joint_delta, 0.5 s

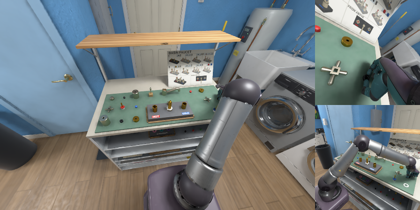R joints 40 44 -9 70 36 37 -48, 572 -422 14, 0 0 -100, 94 -33 0, 8, tips 17 29 107, 18 61 109, 6 44 74, -10 41 66, -21 39 59. Torso joints 553. Base. Head -7 46. Camera 22 141 580, 69 -9 -72, -13 -99 0

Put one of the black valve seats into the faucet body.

R493484491496491518515492t500504498i501494496m500500494r500500495l500500496 B500500500
